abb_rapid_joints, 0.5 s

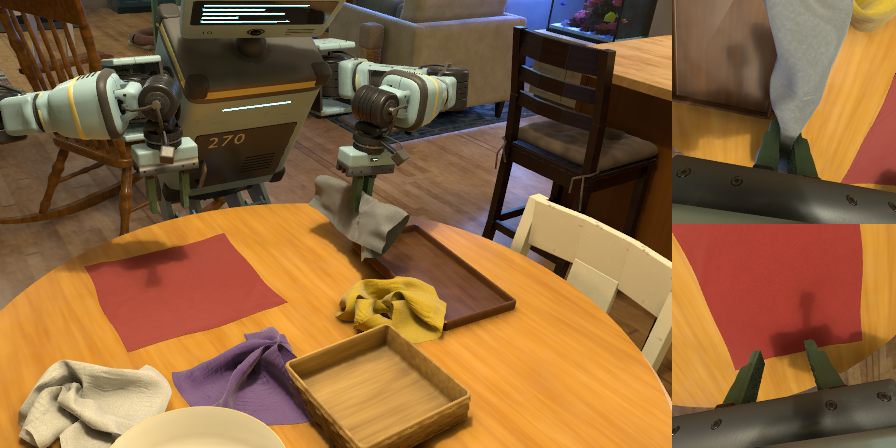R joints 138 66 -87 129 104 -98 65, 398 -284 144, 1 0 -100, 0 -100 0, 50. L joints 132 28 -88 99 99 -89 71, 514 78 119, 1 -10 -99, -1 -99 10, 11. Torso joints 292. Base. Camera 1532 -611 717, -75 47 -47, 51 86 5
T_ROB_R: MoveAbsJ [138.1,66.3,-86.6,129.3,104.2,-98.4,64.5], vmax, fine, tool0;
T_ROB_R: g_MoveTo 49.6;
T_ROB_L: MoveAbsJ [131.6,27.6,-87.6,98.9,98.8,-89.1,71.4], vmax, fine, tool0;
T_ROB_L: g_MoveTo 10.8;
Set_torso [292.4];
Set_base [0.0,0.0,0.0];

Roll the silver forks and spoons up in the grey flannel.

T_ROB_R: MoveAbsJ [138.7,66.2,-86.2,129.3,104.7,-98.8,64.6], vmax, fine, tool0;
T_ROB_L: MoveAbsJ [132.1,20.3,-87.6,102.3,99.1,-84.9,82.1], vmax, fine, tool0;
T_ROB_L: g_MoveTo 8.1;
Set_torso [288.4];
Set_base [0.0,0.2,0.0];
